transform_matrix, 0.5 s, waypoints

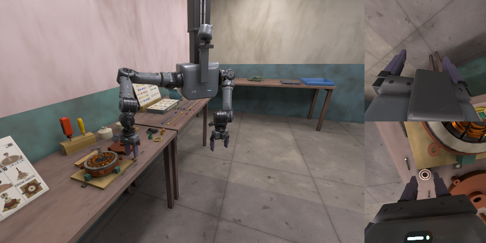R 425 -584 846, 0 0 -100, -64 -76 0, 42. L 462 -44 796, 0 0 -100, 7 -100 0, 94. Base. Camera 1299 -554 1374, -88 28 -38, 31 95 -3
right matrix: 0.764 -0.645 -0.002 0.425 -0.645 -0.764 0.001 -0.584 -0.002 0.000 -1.000 0.846; gripper: 0.042
left matrix: 0.998 0.069 0.004 0.462 0.069 -0.998 -0.001 -0.044 0.004 0.001 -1.000 0.796; gripper: 0.094
base: 0.000 0.000 0.000

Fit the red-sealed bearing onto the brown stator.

right matrix: 0.764 -0.645 -0.001 0.425 -0.645 -0.764 0.000 -0.584 -0.001 0.001 -1.000 0.816
base: 0.000 0.000 -0.001
